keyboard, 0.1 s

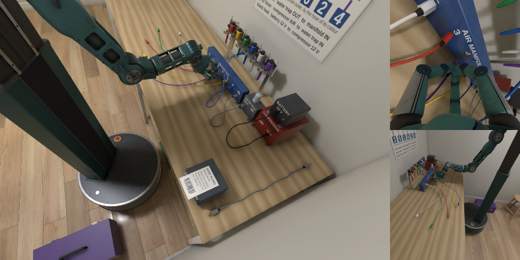R 158 618 758, 74 65 18, 56 -46 -69, 0, tips 0 -10 148, 1 0 144, -9 5 150. Base. Camera 1432, 8 84 54, 100 -9 0

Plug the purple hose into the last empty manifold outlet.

> z35
